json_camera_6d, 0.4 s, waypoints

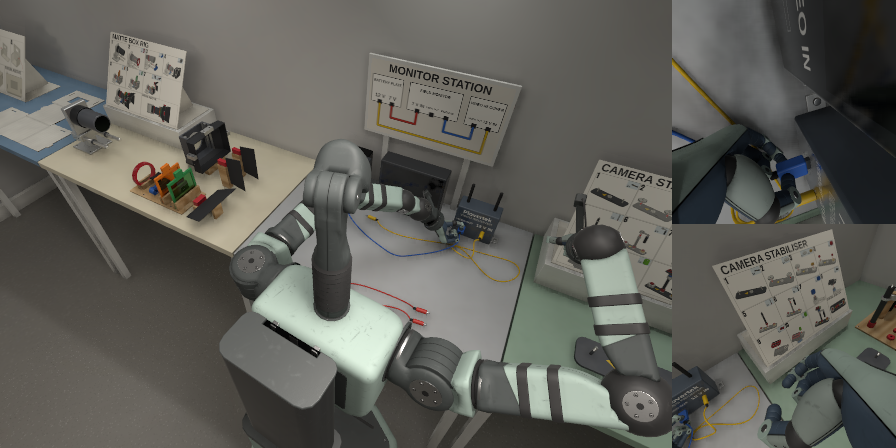R 494 41 867, -28 -3 96, 93 22 28, 13, tips 14 21 91, 14 57 92, 5 37 62, -9 34 55. L 411 22 1258, 99 -1 16, 9 -78 -62, 1, tips 12 -31 90, 15 -51 92, 6 -38 53, -9 -36 47. Base. Camera 955, 1 -70 -71
{"right": {"position": [0.494, 0.041, 0.867], "rotation": [0.223, -0.974, 0.031, 0.935, 0.223, 0.276], "gripper": 0.013, "thumb": [0.014, 0.021, 0.091], "index": [0.014, 0.057, 0.092], "middle": [0.005, 0.037, 0.062], "ring": [-0.009, 0.034, 0.055]}, "left": {"position": [0.411, 0.022, 1.258], "rotation": [-0.136, -0.625, 0.769, 0.093, -0.781, -0.618], "gripper": 0.001, "thumb": [0.012, -0.031, 0.090], "index": [0.015, -0.051, 0.092], "middle": [0.006, -0.038, 0.053], "ring": [-0.009, -0.036, 0.047]}, "base": [0.000, 0.000, 0.000]}

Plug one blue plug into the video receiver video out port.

{"right": {"position": [0.494, 0.041, 0.868], "rotation": [0.224, -0.974, 0.031, 0.935, 0.224, 0.277], "gripper": 0.014, "thumb": [0.014, 0.021, 0.091], "index": [0.014, 0.057, 0.092], "middle": [0.005, 0.037, 0.062], "ring": [-0.009, 0.034, 0.055]}, "left": {"position": [0.414, 0.010, 1.266], "rotation": [-0.174, -0.628, 0.759, 0.088, -0.777, -0.623], "gripper": 0.000, "thumb": [0.018, -0.053, 0.074], "index": [0.020, -0.029, 0.075], "middle": [0.006, -0.038, 0.052], "ring": [-0.009, -0.036, 0.047]}, "base": [0.000, 0.000, 0.000]}
